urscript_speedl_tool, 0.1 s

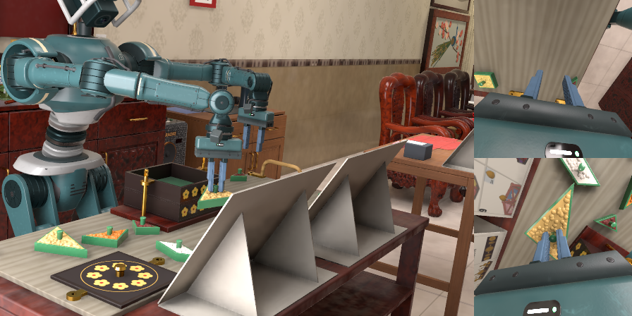R -14 413 1509, 2 100 -10, -99 0 -16, 14. L 88 404 2006, -1 100 0, -83 -1 56, 40. Base. Camera 1406, 2 22 98, 100 -9 0

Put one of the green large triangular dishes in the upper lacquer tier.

speedl(in_tool([-0.193, 0.110, -0.160, -0.03, 0.01, 0.40]), a=5) # right
rq_move(255) # right
speedl(in_tool([0.000, 0.000, 0.000, 0.00, 0.00, 0.00]), a=5) # left
rq_move(163) # left
set_base([0.000, 0.000, 0.00])
